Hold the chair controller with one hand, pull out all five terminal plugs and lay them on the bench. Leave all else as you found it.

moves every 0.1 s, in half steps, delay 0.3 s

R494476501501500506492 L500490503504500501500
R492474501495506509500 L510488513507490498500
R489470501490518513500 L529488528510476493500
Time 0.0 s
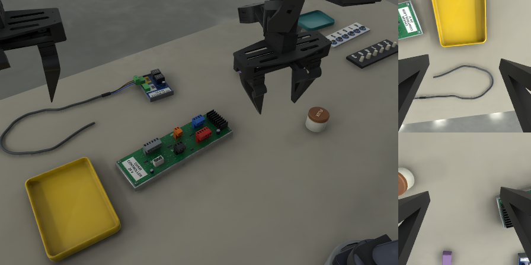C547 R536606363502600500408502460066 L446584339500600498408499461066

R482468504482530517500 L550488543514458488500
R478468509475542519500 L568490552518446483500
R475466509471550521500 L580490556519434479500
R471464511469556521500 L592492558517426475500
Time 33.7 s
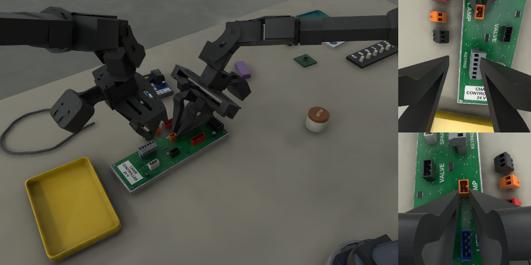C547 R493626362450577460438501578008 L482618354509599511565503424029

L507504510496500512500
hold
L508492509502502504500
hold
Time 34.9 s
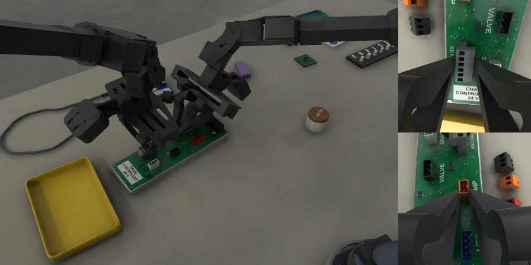C547 R493626362450577460438501578008 L482624352498600506564506423015

L509486512
R535602497 L513470520509500495500
R534604496500498477500 L516454525516500492500
R536604500 L512446524521500486500
R534604501 L507444520523500483500
R534604496 L513452525517500488500
R534604488501496478500 L522462530508500499500
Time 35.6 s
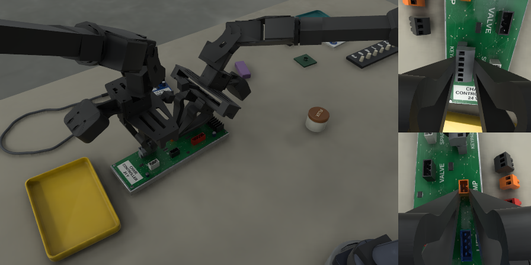C547 R493626362450577460438501578008 L482624352498600506564506423014

R533604487 L524464531501500508500
R534604488 L522464530499500512500
R536604495 L516454525507500500500
R539604502503498477500 L508442519520500487500
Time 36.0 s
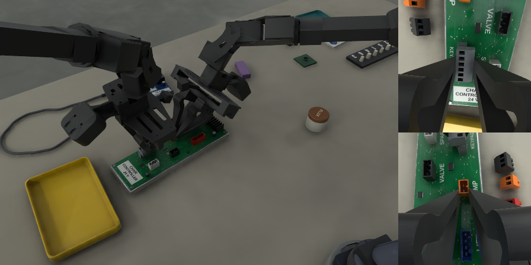C547 R493626362450576459438501578008 L482623352499600506564505423014

R538604504 L505440519530500478500
L505442519532500474500
R536604495501496476500 L513452525522500484500
R536604490 L522462530508500499500
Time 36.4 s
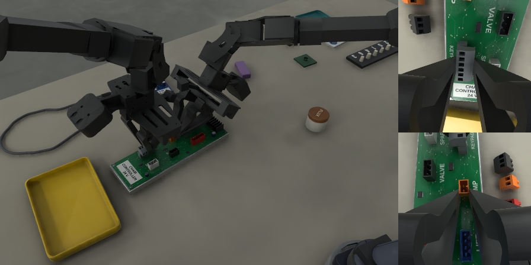C547 R492626362450576459438501578008 L482623352496600503564505423014

R535604487 L525464529500500510500
R534606488 L524466528496500515500
R536604495 L515454524508502503500
R536604502503498477500 L505444519520502487500
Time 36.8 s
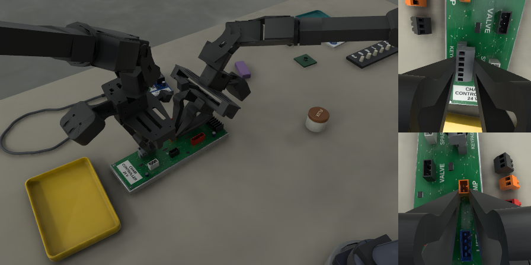C547 R492626362450576459438501578008 L482623352499600506564505424014

R538604504 L503440520529502475500
L504440521532500472500
R535604497 L513450525522500484500
R536604490503496477500 L522460530509500502500
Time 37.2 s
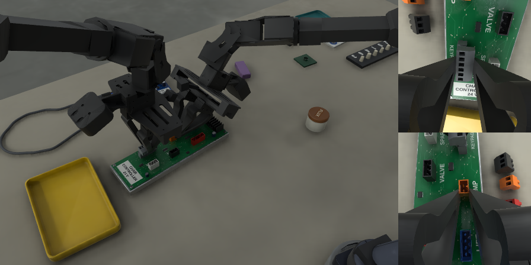C547 R493626362450576459438502578008 L482623352495600502564505423014

R535604487 L525462529499500512500
R536606490 L525460529495500516500
R536604495 L515448524505500504500
R539604502503498477500 L507436518519500489500
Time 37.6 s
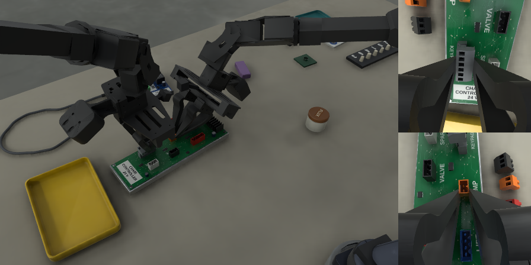C547 R492626362450576459438501578008 L482623352499600505564505423014

R538604504 L505434516523500483500
hold
hold
R539604505 L503450515
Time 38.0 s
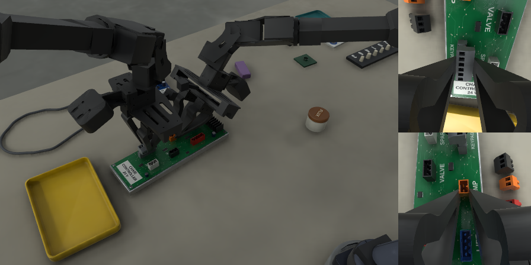C547 R492626362450576459438501578008 L482622352494600500564504423014

hold
hold
R529584505502498481500 L489478521505500496500
R519562505501500486500 L476482532501500496500
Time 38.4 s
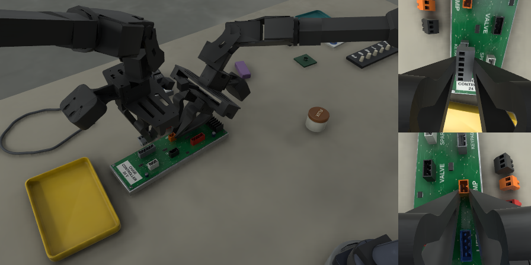C547 R492626362450576459438501578008 L482617353499600507564506424014

R512542504502500491500 L458490548
R505520506501500496500 L445508556
R501504506500502500500 L447530545500498497500
R495490506500502503500 L457546533500498497500
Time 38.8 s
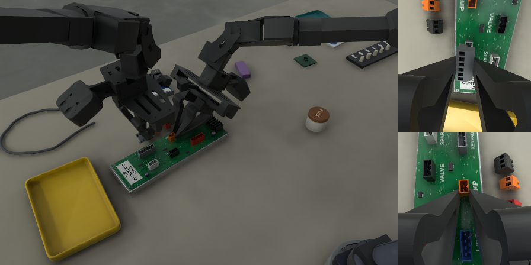C547 R492626362450576459438502578008 L480617355500600506563505423014

R495488506 L475546519500500497500
L487540513500500497500
L495530509
L498518509500500497500
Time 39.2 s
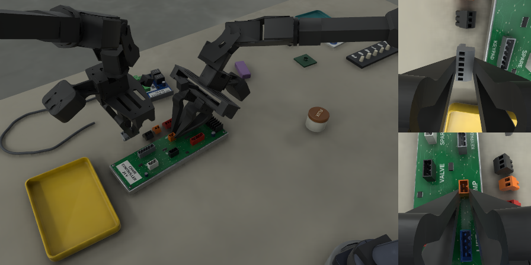C547 R492626362450576459438501578008 L472624361500600504564503423014

hold
hold
R496486505500502503513 L498502506501498498515
hold
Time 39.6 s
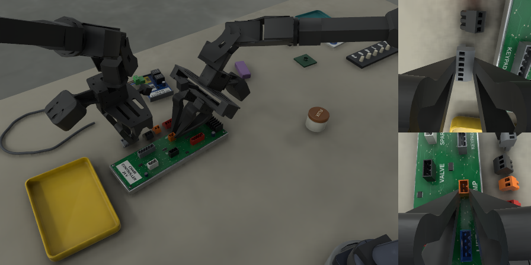C547 R492626362450576459438501578008 L472627361501600503563501423014

hold
L497494508
R497482508 L497490508
R494452508502500507500 L500464510506500499500
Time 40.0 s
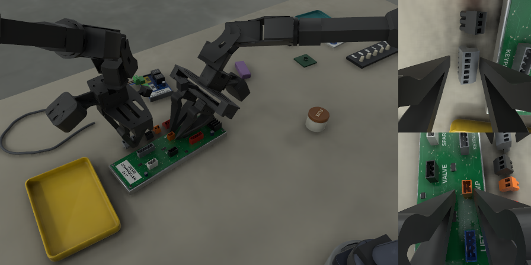C547 R492626362450576459438501578021 L472629361501600502564501423029

R493416510503500510500 L502434514510500497500
R495390514 L500406513
R499366517501502511524 L496386512512502497516
R506352525 L484386495508502496500
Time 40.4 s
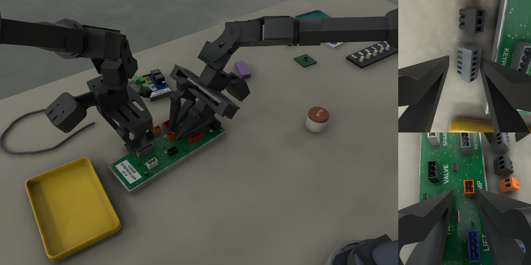C547 R492626362450576459438502578021 L472628360501600501564500423029

R520354530501500511500 L469390481506500499500
R532368534 L460396477
R538382536 L460406477
R533394533 L466420479506500499500
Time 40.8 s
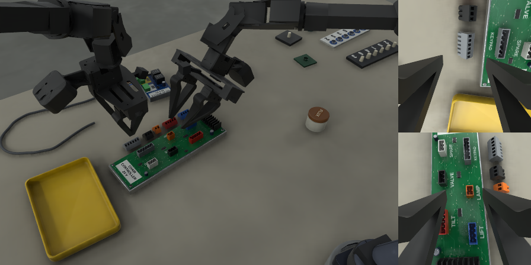C547 R494614364450576459437501578043 L470614358502600502563501422045

R525404527 L471436482
R515420517 L480454490
hold
L493476500
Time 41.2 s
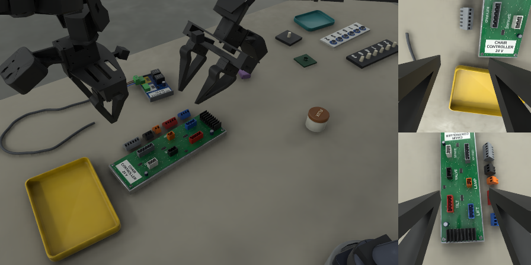C547 R500604369451577459438502578045 L465603355502600503563501422045

hold
hold
hold
hold
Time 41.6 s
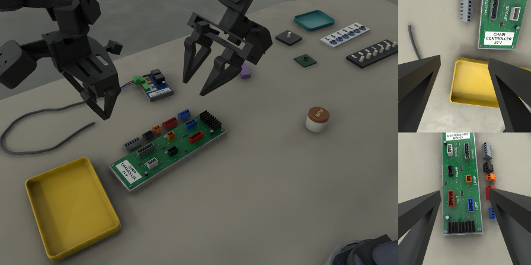C547 R501603370451577458438503578045 L464602354502600502563501422045

hold
hold
hold
hold
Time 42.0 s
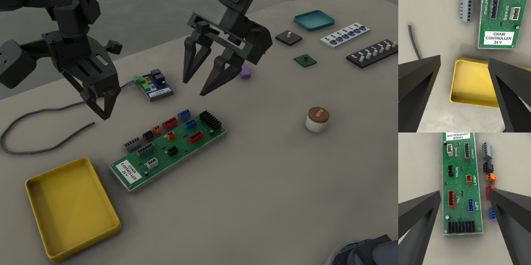C547 R501603370451577458438503578045 L464602354502600502563501422045

hold
hold
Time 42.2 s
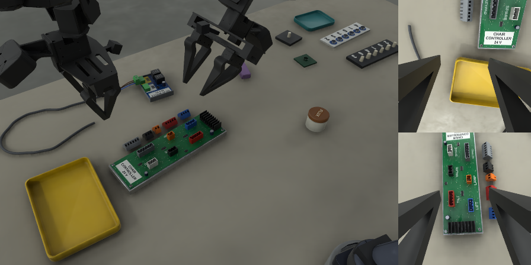C547 R501603370451577458438503578045 L464602354502600502563501422045

hold
hold
hold
hold
hold
hold
hold
hold
hold
hold
hold
hold
hold
hold
hold
hold
hold
hold
hold
hold
hold
hold
R499446502
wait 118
done
